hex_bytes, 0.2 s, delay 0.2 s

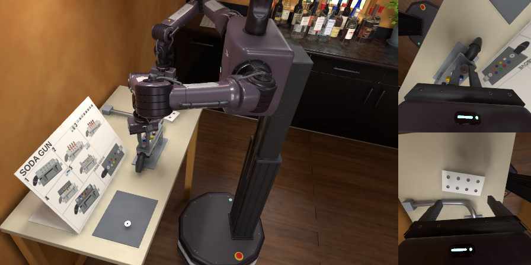R -107 795 1207, 0 100 0, 97 0 -23, 110. L -153 831 868, 0 100 0, -94 0 -35, 20. Base. Camera 1812, 6 66 75, 100 -9 0

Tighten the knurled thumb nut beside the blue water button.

8008008008008008000098028037F67FF7FFD54FFF800800800
